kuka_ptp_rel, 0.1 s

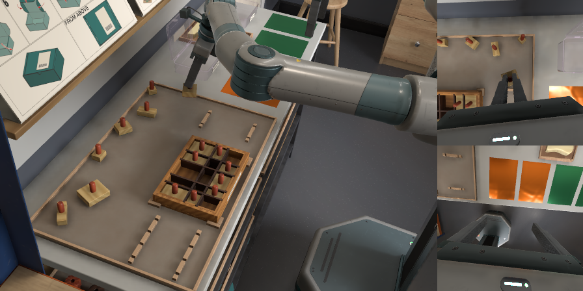R joints 106 45 -85 122 -71 98 -101, 482 -204 261, 0 0 -100, 0 -100 0, 128. L joints 94 21 -96 80 79 -81 72, 757 107 130, 27 6 -96, 20 -98 0, 14. Torso joints 637. Base. Camera 251 1202 953, 25 -70 -66, -91 -40 8

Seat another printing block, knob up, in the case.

L: PTP_REL {A1 0.06, A2 3.08, A3 0.14, A4 5.02, A5 -0.50, A6 -0.11, A7 0.45}
L: GRIP(0.5)
